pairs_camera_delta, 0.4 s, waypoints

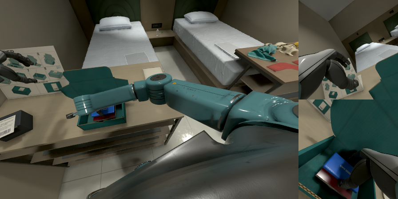R -271 59 585, 0 60 80, -21 -78 59, 61, tips 15 10 125, 21 85 126, 4 86 125. L -453 -106 378, 2 8 100, 35 93 -8, 57, tips 15 -11 124, 21 -83 126, 4 -83 125. Base. Head -27 53. Camera 563, 0 -60 -80

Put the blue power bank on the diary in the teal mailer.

R: position x=+0 y=+6 z=+9 rotation rx=+0.0 ry=-0.1 rz=+0.1 grip=-15 thumb thumb_x=+1 thumb_y=+20 thumb_z=-2 index index_x=-1 index_y=-15 index_z=-1 middle middle_x=+0 middle_y=-8 middle_z=-1 | L: position x=+0 y=+0 z=+0 grip=+1 thumb thumb_x=+0 thumb_y=+0 thumb_z=+0 index index_x=+0 index_y=+0 index_z=+0 middle middle_x=+0 middle_y=+0 middle_z=+0 | base forward=+0 left=+0 turn_left=+0.0
